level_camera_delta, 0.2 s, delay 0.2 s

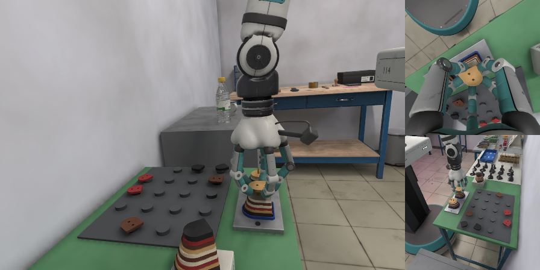R 98 235 448, 0 100 0, -99 0 14, 39, tips 0 -28 146, 26 -9 146, 15 22 146, -17 23 146, -26 -9 146. Base. Camera 303, -2 26 97, 100 9 0

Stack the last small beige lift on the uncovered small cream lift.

R500512500500500500485t500504498i494500498m496495497r504495498l507501498 B500500500
